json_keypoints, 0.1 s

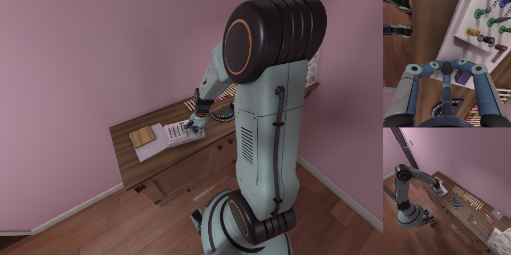R 398 -84 56, 7 7 -100, 95 -32 5, 20, tips 0 -17 146, 16 8 145, -16 9 146. Base. Head -31 52. Camera 36 171 645, 53 -32 -78, -52 -85 0
{"arm": {"points": [389.3, -92.3, 175.4, 379.3, -78.1, 55.0, 416.8, -90.8, 57.0], "thumb": [0.0, -17.4, 145.7], "index": [16.1, 8.1, 145.5], "middle": [-16.0, 8.6, 145.5]}, "base": [0.0, 0.0, 0.000], "head": [-0.548, 0.899]}

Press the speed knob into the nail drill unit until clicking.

{"arm": {"points": [389.8, -92.6, 176.0, 378.2, -78.0, 55.5, 419.0, -91.8, 57.6], "thumb": [0.0, -19.9, 145.8], "index": [18.1, 9.6, 145.5], "middle": [-18.5, 10.1, 145.5]}, "base": [-0.1, -0.1, 0.000]}
